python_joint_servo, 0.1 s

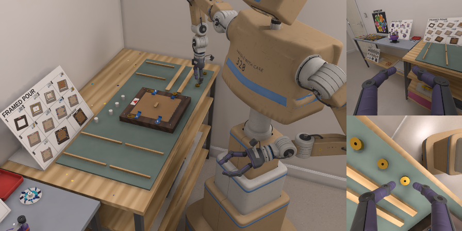R joints 9 106 -108 119 9 -13 6, -22 -536 855, 0 -1 -100, 22 97 -1, 37, tips 0 -27 146, 0 27 147. L joints -34 27 -27 130 16 -15 95, 330 179 970, 91 -33 -27, -34 -94 0, 34, tips 0 25 146, 0 -25 146. Torso joints 589. Base. Camera 968 905 1937, -40 -69 -61, -87 50 1
right.servo_j([0.156, 1.855, -1.885, 2.079, 0.156, -0.229, 0.102])
right.gripper.move(0.037)
right.move_thumb(0.000, -0.027, 0.146)
right.move_index(0.000, 0.027, 0.147)
left.servo_j([-0.593, 0.464, -0.473, 2.272, 0.278, -0.255, 1.655])
left.gripper.move(0.034)
left.move_thumb(0.000, 0.025, 0.146)
left.move_index(0.000, -0.025, 0.146)
torso.move(0.589)
base.move(0.000, 0.000, 0.000)

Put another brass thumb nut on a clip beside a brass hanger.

right.servo_j([0.159, 1.810, -1.882, 2.048, 0.154, -0.242, 0.096])
right.gripper.move(0.038)
